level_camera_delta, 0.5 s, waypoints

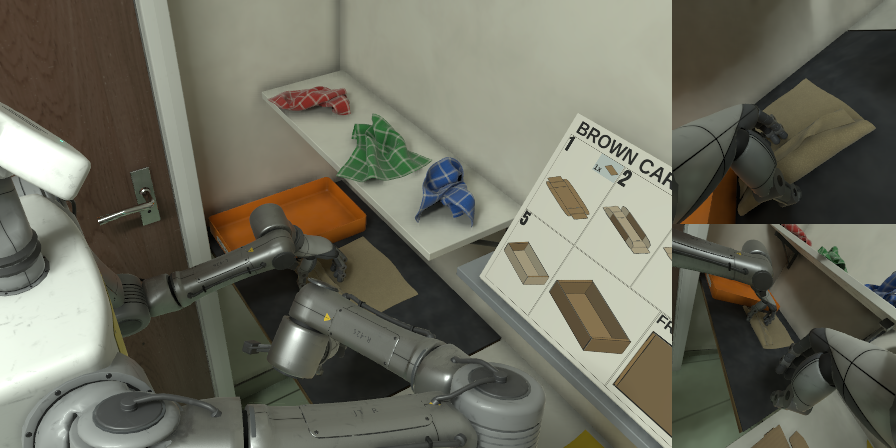R -31 944 759, 5 99 13, 33 -14 93, 26, tips 15 29 135, 25 71 135, 7 71 135, -11 72 132. L -40 1080 1095, 1 100 0, -87 1 -49, 74, tips 11 -5 134, 25 -96 136, 7 -96 136, -11 -97 131. Base. Camera 1108, 0 64 77, 100 1 0

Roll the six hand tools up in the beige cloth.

R500500500500500500499t500501499i500500500r500500500 L500507499500500499494t501496500i500502499m500504499r500504500 B500500500
